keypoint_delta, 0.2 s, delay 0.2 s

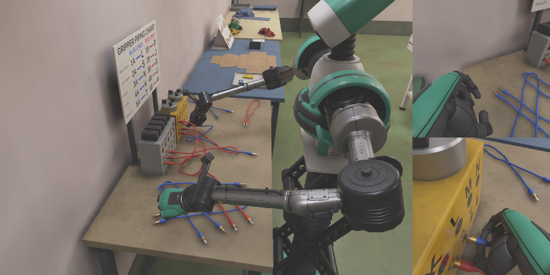R -93 782 1364, -50 86 -12, 23 27 94, 1, tips 17 35 106, 19 57 107, 7 45 63, -10 42 56, -22 41 51. L -81 638 656, 10 87 49, 98 1 -21, 13, tips 18 -27 106, 17 -67 108, 6 -43 74, -10 -40 66, -22 -39 59. Base. Camera 818, 0 53 85, 100 0 0

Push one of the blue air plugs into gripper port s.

R495497496497502514496499505t503521487i505481486m500499501r500500500l500500500 L500500500504499499495499501t500500500i500500500m500500500r500500500l500500500 B500500500
